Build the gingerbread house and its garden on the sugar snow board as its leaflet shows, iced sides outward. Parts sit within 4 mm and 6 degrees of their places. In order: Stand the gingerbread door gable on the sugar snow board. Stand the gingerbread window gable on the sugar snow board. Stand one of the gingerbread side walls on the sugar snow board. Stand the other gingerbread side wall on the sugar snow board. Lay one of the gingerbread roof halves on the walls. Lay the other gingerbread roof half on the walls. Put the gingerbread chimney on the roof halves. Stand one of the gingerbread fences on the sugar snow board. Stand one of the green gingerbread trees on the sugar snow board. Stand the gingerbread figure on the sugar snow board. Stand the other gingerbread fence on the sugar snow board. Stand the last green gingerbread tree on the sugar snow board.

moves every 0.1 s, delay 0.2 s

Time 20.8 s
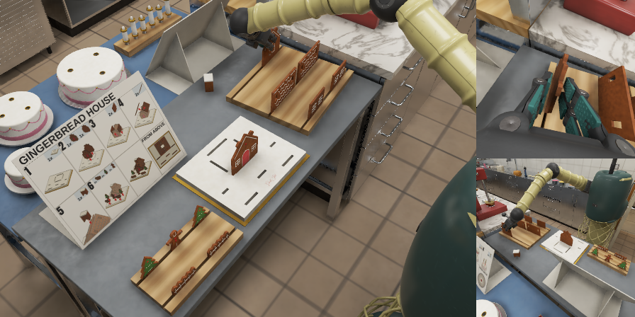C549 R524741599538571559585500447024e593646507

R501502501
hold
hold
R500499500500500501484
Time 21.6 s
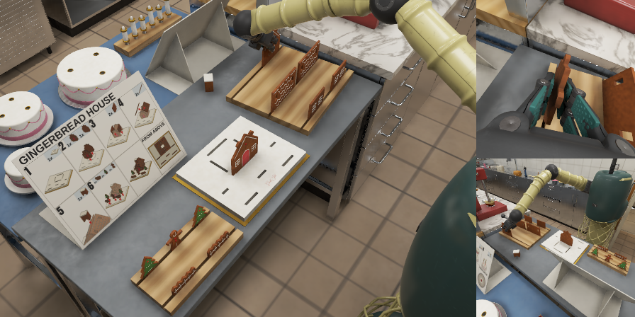C549 R526744602537572559585501447007e594647508

hold
R500493499
R499484499
R499470499500499500500
R499458496500497499500
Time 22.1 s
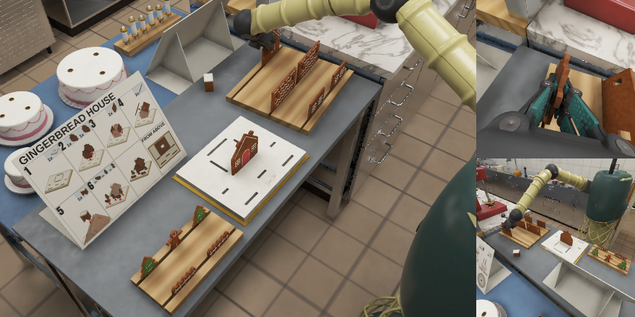C549 R525741602537572559585500447007e594646508

R497451489500491499500
R493452479499485498500
R490462470498479497500
R487476463498475496500
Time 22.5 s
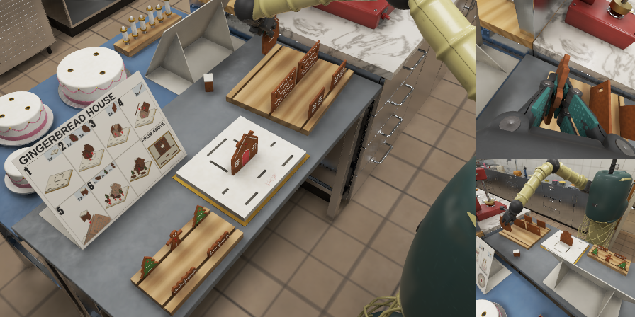C549 R524722597530571563591499458007e601631505

R487488462499472496500
R487495463499471496500
R487498463499471496500e521475492
R487499464499471496500e520479493
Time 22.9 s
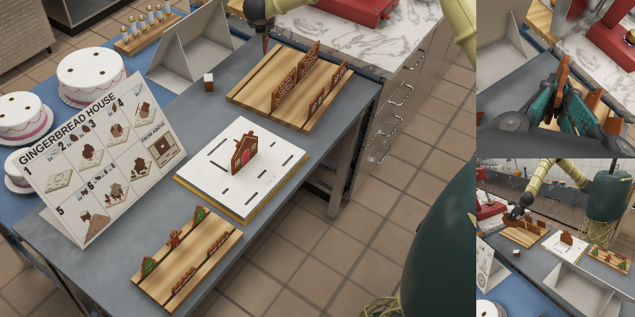C549 R519716583510571569599493492007e609618501

R487499464500472496500
R487500464500471496500
R487501464500471496500
R487500463501471496500
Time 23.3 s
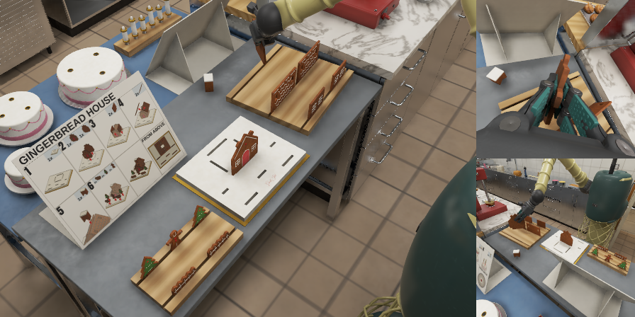C549 R514715567485571569593487534007e617609497

R487500463502471496500
R487500463502470496500
R488501464502470497500
R487500464502470497500
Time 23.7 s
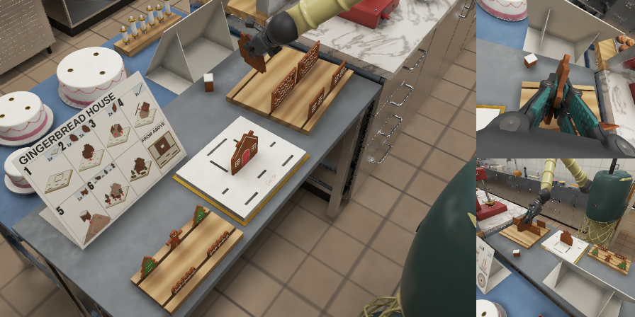C549 R509715551462571559570480569007e625604497

R487500463503471497500
R487500463503471498500e507496499
R487501463503471499500e503494496
R488500464503471499500e496491489
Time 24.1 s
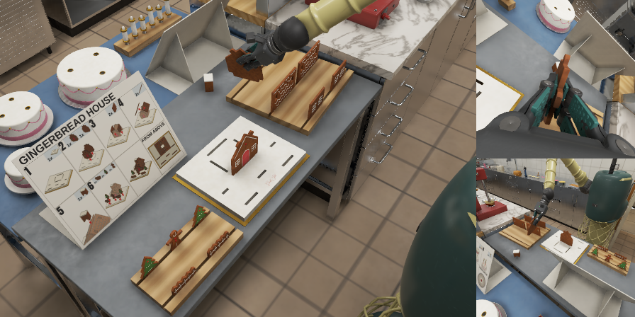C549 R504715535443572541533474591007e632602498

R488500465503472499500e486485477
R488500466504473500500e471478461
R488500465504473500500e467480460
R487500464504472500500e473488471
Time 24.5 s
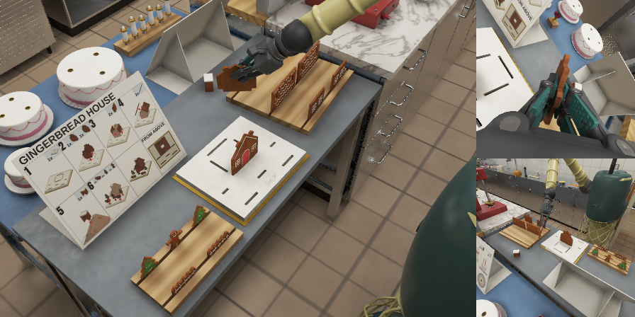C549 R499715520432571518493469595007e630598493

R489505461503470500500e478497483
R489507462503470501500e482504494
R488513462503472501500
R487523463503475501500
